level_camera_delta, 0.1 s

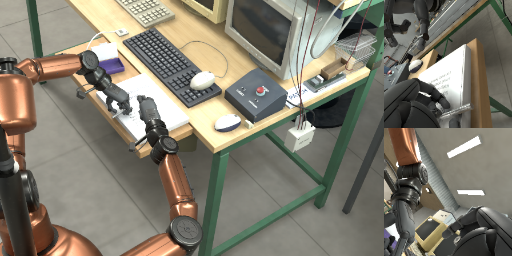R -71 1283 1369, -29 51 81, -18 -86 48, 18, tips 12 17 105, 13 59 105, 5 37 63, -8 33 55. L -139 1381 1425, 9 100 -2, -96 9 26, 10, tips 15 -24 90, 15 -55 92, 6 -37 62, -8 -34 55. Camera 1399, 5 71 70, 100 -8 0

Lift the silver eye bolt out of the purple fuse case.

R500500500500500500496t501503499i501493499m500500499r500500500 L500502499500500500499t500500501i500500500m500500500r500500500
